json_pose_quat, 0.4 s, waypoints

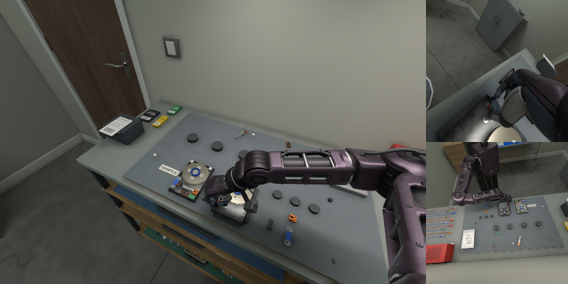R 392 -26 878, -1 -1 -100, 24 97 -1, 1, tips 15 28 91, 16 46 92, 5 37 56, -8 35 50, -18 34 45. Base. Camera 134 -6 1369, 73 -3 -68, -5 -100 0
{"arm": {"position": [0.392, -0.026, 0.878], "rotation": [0.005, -0.123, -0.992, 0.007], "gripper": 0.001, "thumb": [0.015, 0.028, 0.091], "index": [0.016, 0.046, 0.092], "middle": [0.005, 0.037, 0.056], "ring": [-0.008, 0.035, 0.050], "little": [-0.018, 0.034, 0.045]}, "base": [0.000, 0.000, 0.000]}

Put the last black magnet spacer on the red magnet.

{"arm": {"position": [0.391, -0.026, 0.869], "gripper": 0.000, "thumb": [0.015, 0.032, 0.089], "index": [0.017, 0.043, 0.090], "ring": [-0.008, 0.035, 0.049], "little": [-0.017, 0.034, 0.045]}}
